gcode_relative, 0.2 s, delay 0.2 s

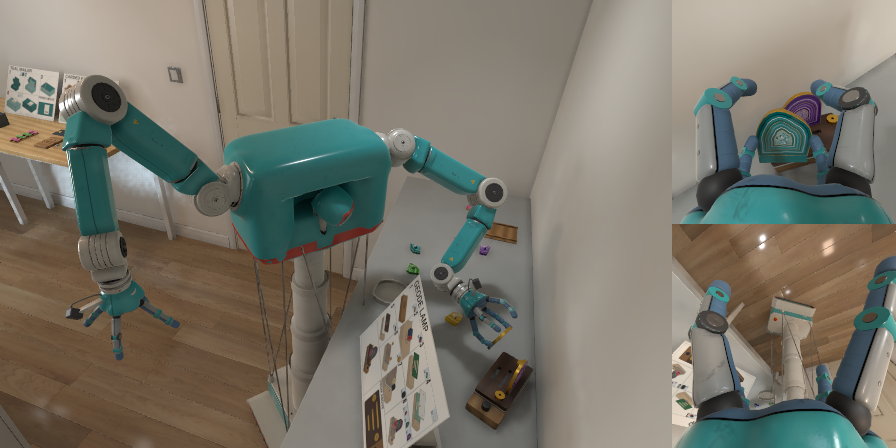R 202 -527 329, 0 2 -100, -86 50 1, 126, tips 0 -73 123, 96 0 109, 0 72 123, -95 0 110. L 510 323 174, 98 13 -13, 18 -81 56, 88, tips 0 45 123, 46 0 124, 0 -56 122, -56 0 123. Base. Camera 971 -476 1058, -71 42 -57, 50 87 2

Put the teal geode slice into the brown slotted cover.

T2 G91 G1 X22.9 Y-10.7 Z-12.1 A0.4 B-4.9 C2.5 S73.0
